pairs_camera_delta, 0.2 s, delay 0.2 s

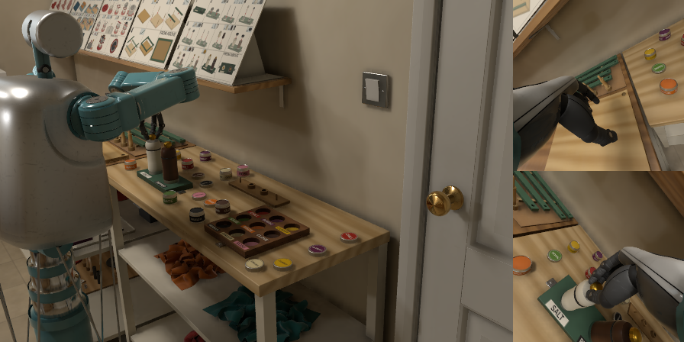R -367 -124 1866, 4 94 34, 67 -27 69, 13, tips 16 29 123, 24 52 125, 6 62 125. L -656 -186 2017, 12 95 29, -54 31 -78, 43, tips 15 -7 125, 15 -86 125, 6 -44 74. Base. Camera 656, -4 -94 -34

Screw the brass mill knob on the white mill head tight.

R: position x=+0 y=-1 z=-2 rotation rx=-0.1 ry=-0.1 rz=-0.1 grip=-1 thumb thumb_x=+0 thumb_y=-1 thumb_z=+0 index index_x=+0 index_y=+1 index_z=+0 middle middle_x=+0 middle_y=+0 middle_z=+0 | L: position x=+0 y=+0 z=-1 grip=+1 thumb thumb_x=+0 thumb_y=+0 thumb_z=+0 index index_x=+0 index_y=+0 index_z=+0 middle middle_x=+0 middle_y=+0 middle_z=+0 | base forward=+0 left=+0 turn_left=+0.0
